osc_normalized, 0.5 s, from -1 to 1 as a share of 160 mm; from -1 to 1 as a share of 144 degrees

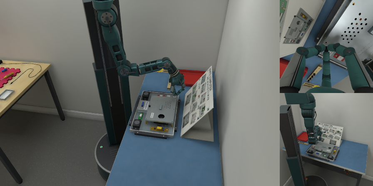R 186 377 101, 0 0 -100, -47 -88 0, 8, tips 0 -12 152, 10 6 152, -12 7 152. Base. Camera 1258 -176 1043, -76 21 -62, 30 95 -5

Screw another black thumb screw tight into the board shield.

[0.000, 0.000, 0.000, 0.000, 0.000, 0.000, 1.00, 0.000, 0.000, 0.000, 0.000, 0.000, 0.000, 0.000, 0.000, 0.000, 0.000, 0.000, 0.000]
